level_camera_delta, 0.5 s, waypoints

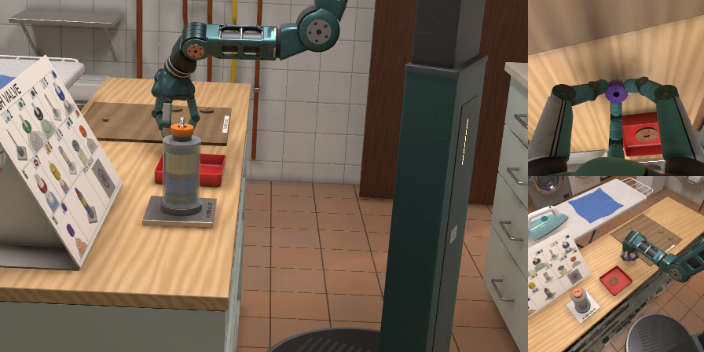R -185 577 1953, 0 100 0, 75 0 -66, 25, tips 0 -20 151, 19 11 152, -18 11 152. Base. Camera 618, 1 32 95, 100 -4 0

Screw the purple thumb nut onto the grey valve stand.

R523399335500455500485t500512494i485491492m516490491 B500500500
